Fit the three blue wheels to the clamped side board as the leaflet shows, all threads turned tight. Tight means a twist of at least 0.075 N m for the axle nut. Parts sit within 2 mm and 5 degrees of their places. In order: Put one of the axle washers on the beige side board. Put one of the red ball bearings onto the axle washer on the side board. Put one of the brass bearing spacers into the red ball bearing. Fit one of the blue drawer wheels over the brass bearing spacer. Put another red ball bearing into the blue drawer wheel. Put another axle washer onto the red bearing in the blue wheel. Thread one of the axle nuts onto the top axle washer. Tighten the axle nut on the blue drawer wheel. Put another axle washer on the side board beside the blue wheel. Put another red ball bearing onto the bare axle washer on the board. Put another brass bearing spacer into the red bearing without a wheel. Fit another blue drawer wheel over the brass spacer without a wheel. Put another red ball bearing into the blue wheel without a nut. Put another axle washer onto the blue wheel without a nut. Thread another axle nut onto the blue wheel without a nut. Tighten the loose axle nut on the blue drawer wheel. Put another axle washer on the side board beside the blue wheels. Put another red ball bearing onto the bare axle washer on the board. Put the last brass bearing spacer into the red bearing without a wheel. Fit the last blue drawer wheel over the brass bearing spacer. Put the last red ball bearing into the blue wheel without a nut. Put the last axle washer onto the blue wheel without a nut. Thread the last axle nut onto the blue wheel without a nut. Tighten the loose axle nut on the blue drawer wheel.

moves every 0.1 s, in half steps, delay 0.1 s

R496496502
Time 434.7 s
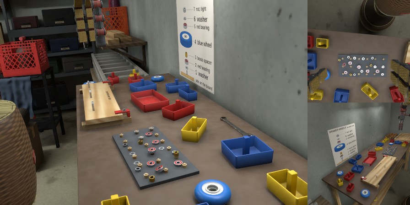C518 R461516414499600500461499592132e368407441

R504504507
R517516514
R529530520500502500500
R541538528
R549548535499504498500
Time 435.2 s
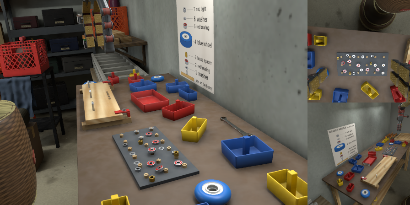C518 R466520417499600500462499592132e372409440

R553552537
R556556540501504497500
R556554540
R550550536501502497500
R542544531501502497500
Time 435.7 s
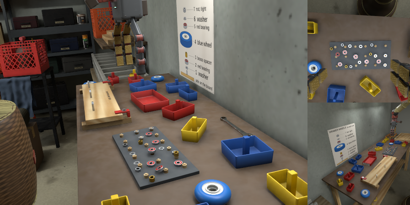C518 R481535427499600500464500593132e389415440

R534532525
R524522519501502497500
R513512511
hold
hold
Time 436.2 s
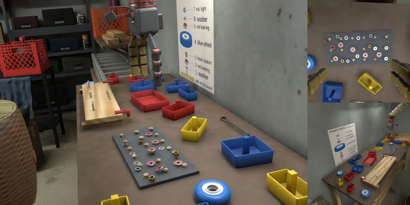C518 R489543431499600500466500594132e399419441

hold
R498496501
hold
R496494502
hold
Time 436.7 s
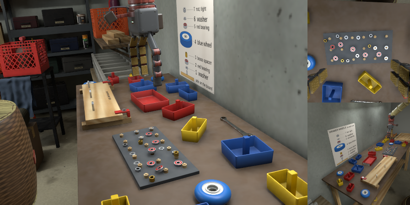C518 R489543431500600500466500594132e399419441

R496494502
hold
hold
R496498502
R496508502e507516501
R496524502e507532501
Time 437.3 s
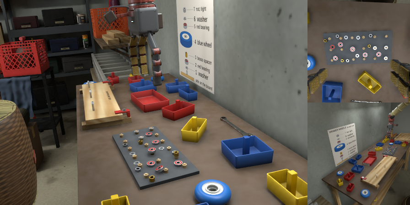C518 R489543432500600500466500594132e399419441

R496538500e510544501
R498538501e507544501
R498530501e505540502
R496514502e505526502
hold
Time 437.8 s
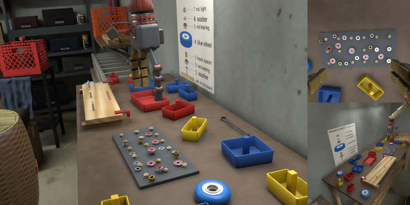C518 R489553432500600500466500594132e399428441

hold
hold
hold
R489498517500502500460
R479498537500504500460
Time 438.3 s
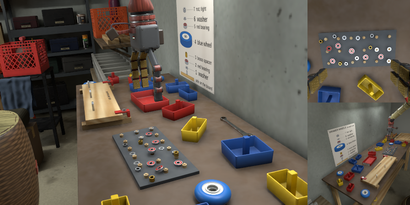C518 R489553432500600500466500594132e399429441

R469496556500506500460
R463498566500508500500
R459508575500510500460
R460522577500512500460
R465544565500512500460
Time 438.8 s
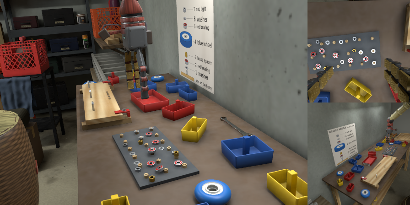C518 R480554448500600499473501596108e393427447

R472568549501510502460
R481584531503510501460
R487586518503510501460
R493574508502508499460
R495560503502506499460
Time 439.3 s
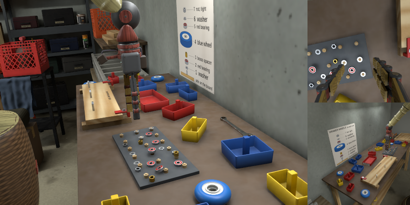C518 R475574459499600499483501599062e399431452

R496542500502506499466
R497530499500504500500
hold
R498502501
R497496499
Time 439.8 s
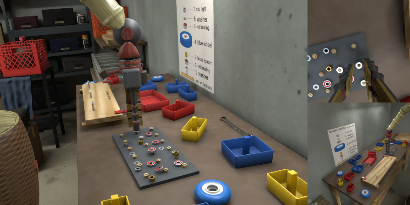C518 R475583459499600499486500599023e405436452

hold
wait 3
R499498498
hold
hold
hold
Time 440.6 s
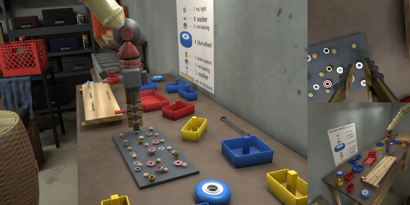C518 R475583459499600499486500599023e405436452

R498506501
R496514502
R496516500
R497510499
R497504499
hold
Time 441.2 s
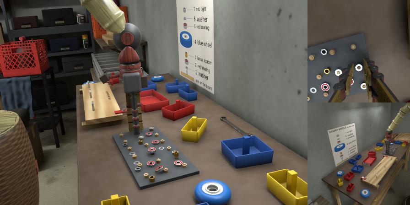C518 R475587459499600499486500599023e407438453

hold
hold
R499498498500500500489
hold
hold
R498496501
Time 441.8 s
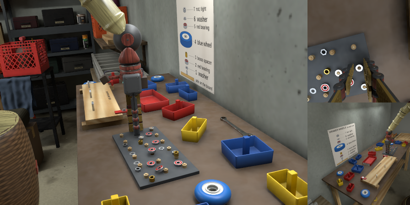C518 R475587459499600499486500599023e408438453

hold
hold
hold
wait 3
R497476499
R497454499
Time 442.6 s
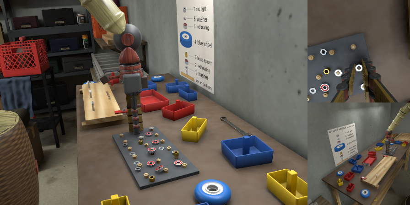C518 R475587459499600499486500599015e408438453

R496430502
R492420507500502500500
R486410517500504500500
R474410528500504500500
R461422545500504500500
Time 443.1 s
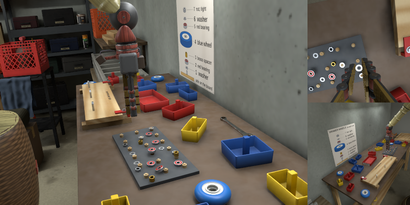C518 R474570461499600499488500599015e396430452

R449440560
R441464571501502502500
R437480576501504502500
R434494575
R438496573501502502500
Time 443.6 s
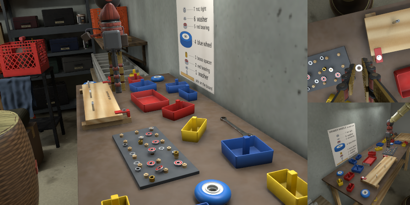C518 R461556477500600499491501600015e380423456

R443500563501502502500
R452498554503504501500
R464498538
R477498524
R488500511501500502500
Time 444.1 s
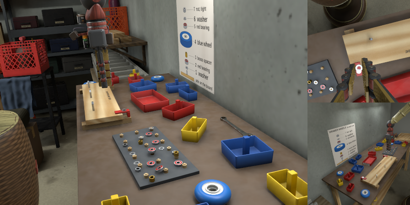C518 R448556493500600499493501600015e373421459

hold
hold
hold
hold
hold
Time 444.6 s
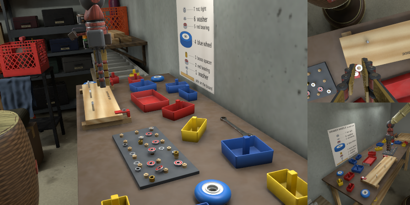C518 R446556494499600499493501600015e373421459

hold
R500498496
hold
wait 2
R481504506
R460512515
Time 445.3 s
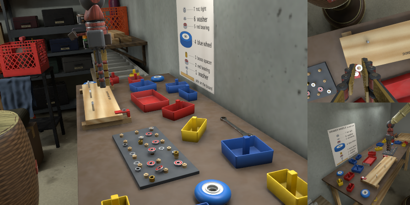C518 R446557494499600499493501600015e373422459

R447520520
R445520521
R454516516
R467510511
R484504504
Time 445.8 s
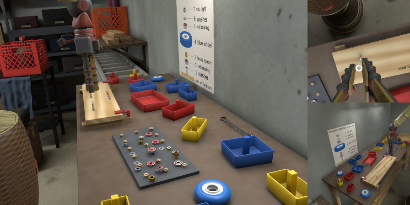C518 R434562500500600499493501600015e369421460

hold
hold
R499506498
R497516499
R497524499
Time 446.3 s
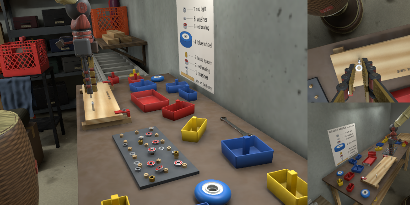C518 R432564501499600499493501600015e369422460

R499526498
R500524496
R500520496
R498516496
R499510498
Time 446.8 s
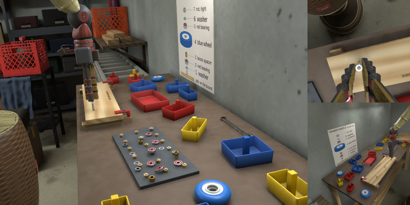C518 R432571501499600499493501600015e373424463

R499504498
R499500498
R498502496
R498504496
hold
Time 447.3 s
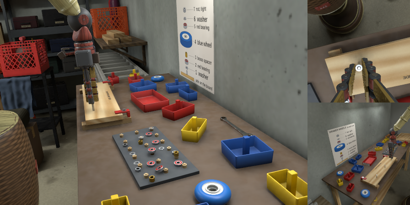C518 R432573501499600499493501600015e374424464

hold
R499500498
R500500500
hold
hold
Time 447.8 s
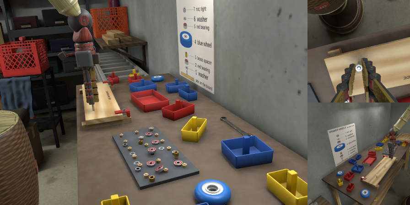C518 R433573501499600499493501600015e375425464

hold
R498496496
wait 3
R499506498
R499516498
R499520498
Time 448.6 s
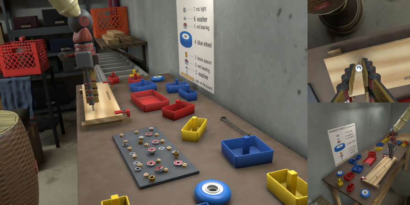C518 R432574501499600499493501600015e375425465

R499520498
R498518496
R499516498
R499510498
hold
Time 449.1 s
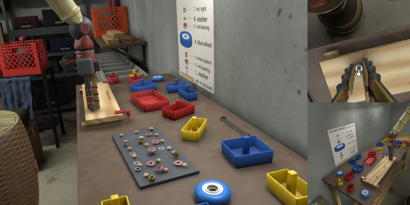C518 R432580501499600499493501600015e379427467

hold
hold
R499496498502500499507
hold
hold
hold
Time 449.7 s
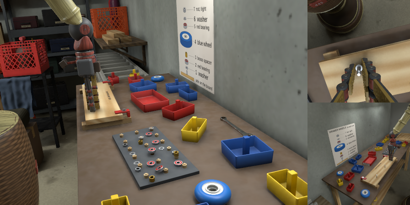C518 R432580501500600499493500600015e379427467

hold
hold
hold
hold
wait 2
R498476496
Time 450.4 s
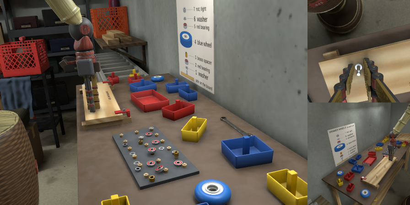C518 R433580501500600500493500600022e379427467

R500452496500500500505
R509430488500502500500
R521424477500504500500
R545440457501506502500
R567462440499506503500
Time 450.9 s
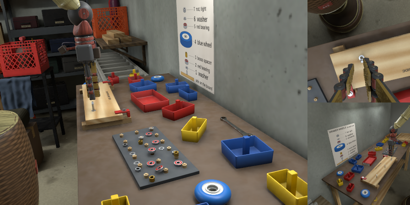C518 R436566498500600500495500600022e372423462

R580480431498506501500
R581490428497506499500
R579496427499508498500
R578496425499508498500
R579498424499506498500
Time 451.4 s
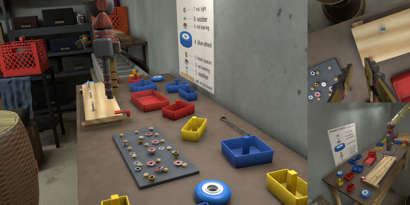C518 R456562480499600501502499600027e380424457

R580500426499506498500
R581508428497508499500
R578518430497508499500
R572536435499506498500
R562552443499506498500
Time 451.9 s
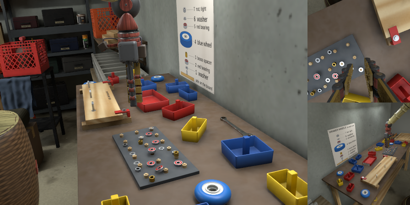C518 R477565461498600501508499600027e395429452

R541564459498506496500
R521566479498504496500
R503554494
R500536500499502498500
R498516501
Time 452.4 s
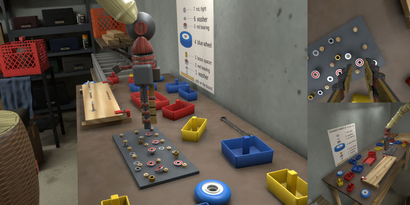C518 R485581453499600501512500599027e409438450

hold
hold
R498498501
hold
hold
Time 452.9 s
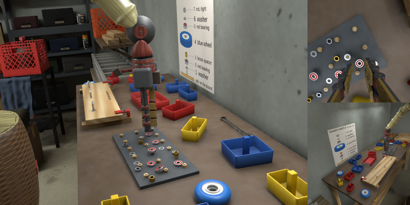C518 R485582454499600500512500599027e411439450

R496498502
hold
hold
R498496501
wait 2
R498504501
R496512502
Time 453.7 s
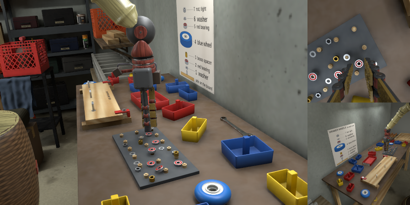C518 R485582454499600500512500599027e411439450

R496518502
R498516501
R498512501
R498506501
R497502499
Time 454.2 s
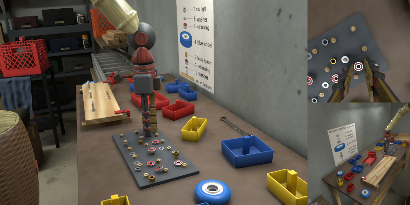C518 R485587454499600500512500599027e413442450

hold
hold
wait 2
R498496501498500501488
hold
hold
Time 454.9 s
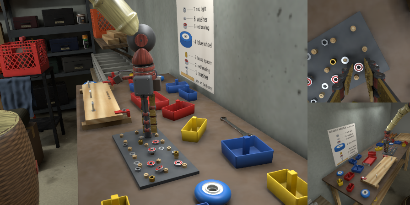C518 R485588454499600500512500599027e413442450

hold
hold
hold
hold
R498498501502500499493
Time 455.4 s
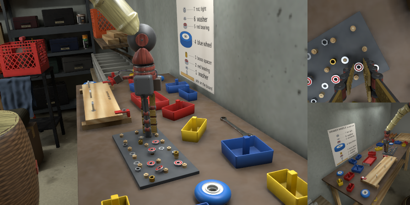C518 R485588454499600500512501599021e414442450

R498498501502500499504
R497498499
hold
hold
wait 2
R497478499
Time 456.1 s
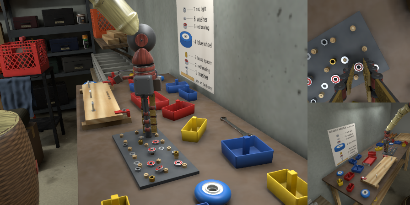C518 R485588454499600500512500599020e413442450

R496454500
R495428503
R489414509
R478410521
R462416535498500501500
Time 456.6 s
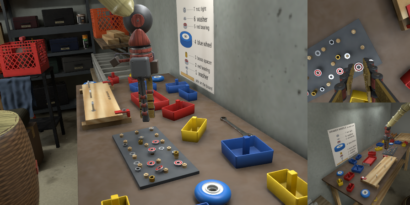C518 R484572455500600500512500599020e406436450

R446432548
R433450560
R427470566501498502500
R423484568
R423494568
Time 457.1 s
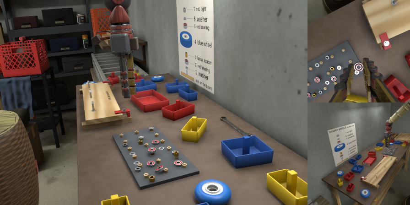C518 R468559470500600499512501599020e388426454

R423498568
R423500568
R423500568
R422500566
R424502565
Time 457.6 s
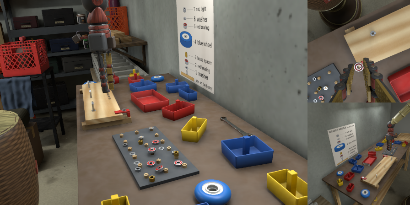C518 R448559489500600499511501599020e375422458

R433504557501498502500
R445508546
R465514528
R483518514503500501500
R493512504
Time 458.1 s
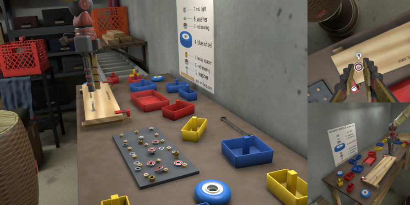C518 R435561501499600498511502599020e369422460

hold
hold
hold
hold
R500498496
hold
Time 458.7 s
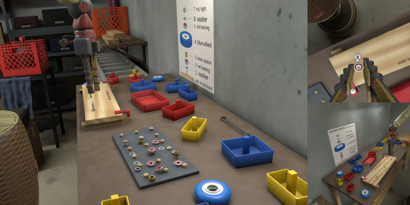C518 R434563502499600499511501599020e369422461

R500496496
R500496496
hold
hold
R496504497
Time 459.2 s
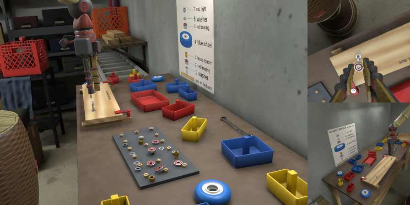C518 R434563501499600499511501599020e369422461

R491512496
R491518496
R494522497
R498520496
R498518496
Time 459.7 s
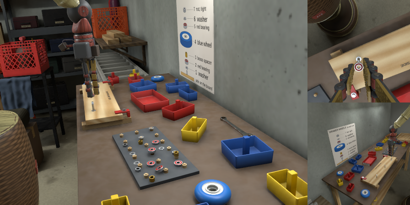C518 R433567501499600499511501599020e371423462

R498512496
R498508496
R499504498
R499502498
R499504498
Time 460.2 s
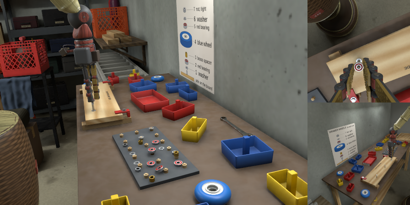C518 R433571501499600499511501599020e373424463

R499504498
R499502498
hold
hold
R499498498
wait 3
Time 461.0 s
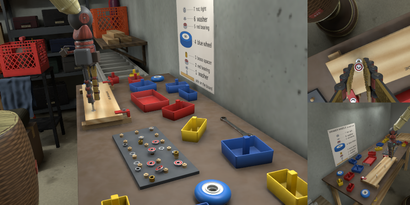C518 R433571501499600499511501599020e374424464

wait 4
R499496498500500500510
R499496498500500500506
hold
hold
R498498496
hold
R498496496
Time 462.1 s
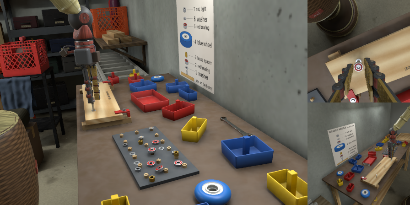C518 R433571501499600499511501599027e374424464

R500488496
R498482496
hold
hold
R498498496500500500486
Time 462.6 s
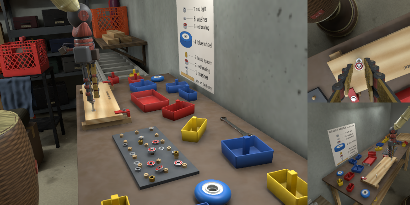C518 R433569501499600499511501599027e372424463

hold
hold
hold
R499498498
hold
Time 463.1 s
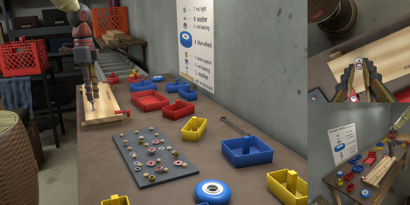C518 R433569501499600499511501599014e372424463

hold
hold
R498506496
R498514496
R499522498
R499528498
